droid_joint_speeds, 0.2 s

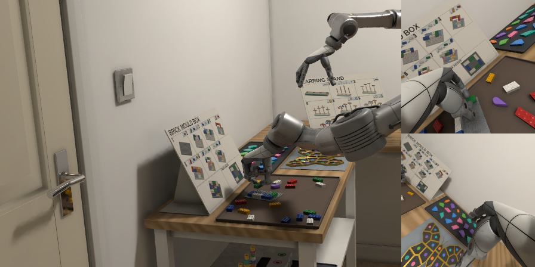R joints 35 103 -27 112 -92 58 -149, 526 -421 297, 0 0 -100, 100 0 0, 104, tips 9 -10 133, 25 112 135, 7 113 135, -11 113 131. L joints 58 36 -74 95 31 -55 65, 701 29 33, 3 -8 -100, -94 35 -5, 2, tips 18 -37 122, 19 -63 123, 7 -48 71, -11 -45 64. Torso joints 721. Camera 469 1637 528, 24 -95 -19, -97 -23 -6

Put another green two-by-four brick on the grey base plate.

[0.00, 0.00, 0.00, 0.00, 0.00, 0.00, 0.00, 0.00, 0.000, 0.000, 0.000, 0.000, 0.000, 0.000, 0.000, 0.000, 0.000, 0.000, 0.000, 0.000, 0.06, -0.01, -0.02, -0.04, 0.17, -0.01, -0.08, 1.00, 0.000, 0.000, 0.000, 0.000, 0.000, 0.000, 0.000, 0.000, 0.000, 0.000, 0.000, 0.000, 0.000]
